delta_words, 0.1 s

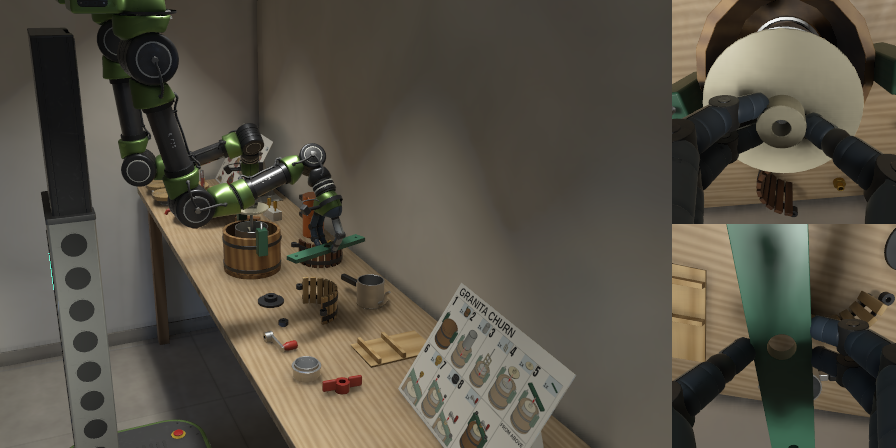R -12 707 1778, 0 100 0, -66 0 75, 34, tips 0 -27 145, 12 24 146, -12 24 146. L -266 720 2175, 1 100 -3, -16 3 99, 21, tips 0 20 144, 12 -18 146, -12 -19 146. Base. Camera 1753, 1 34 94, 100 -2 0

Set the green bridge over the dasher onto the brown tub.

R up 1 close 15t500519494i500482494m500483495 L left 1 down 32 near 2 tipaway 0 close 15t500482493i500516494m500517493 B500500500
